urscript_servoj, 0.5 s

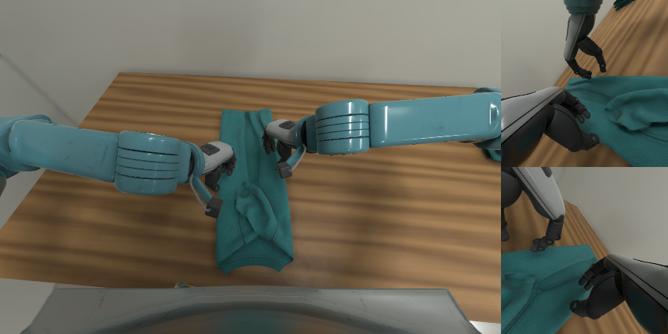R joints 95 38 -95 131 43 -73 74, 446 -61 76, 2 3 -100, 90 44 3, 32, tips 15 23 125, 21 70 126, 4 71 126. L joints 85 37 -87 142 41 -89 77, 383 67 76, -1 2 -100, -90 44 2, 32, tips 15 -23 125, 21 -70 126, 4 -71 125. Torso joints 225. Base. Head 0 58. Camera 172 0 464, 53 0 -85, 0 -100 0
servoj([1.6513, 0.6689, -1.6567, 2.2888, 0.7557, -1.2656, 1.2933]) # right
rq_move(170) # right
set_thumb([0.015, 0.023, 0.125]) # right
set_index([0.021, 0.070, 0.126]) # right
set_middle([0.004, 0.071, 0.126]) # right
servoj([1.4801, 0.6393, -1.5179, 2.4854, 0.7124, -1.5570, 1.3373]) # left
rq_move(169) # left
set_thumb([0.015, -0.023, 0.125]) # left
set_index([0.021, -0.070, 0.126]) # left
set_middle([0.004, -0.071, 0.125]) # left
set_torso([0.225])
set_base([0.000, 0.000, 0.0000])
set_head([0.0007, 1.0139])

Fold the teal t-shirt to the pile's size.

servoj([1.6309, 0.6131, -1.6706, 2.4672, 0.7106, -1.5558, 1.5858]) # right
servoj([1.4493, 0.5345, -1.5168, 2.4734, 0.6524, -1.7274, 1.5318]) # left
rq_move(170) # left
set_thumb([0.015, -0.023, 0.124]) # left
set_middle([0.004, -0.070, 0.125]) # left
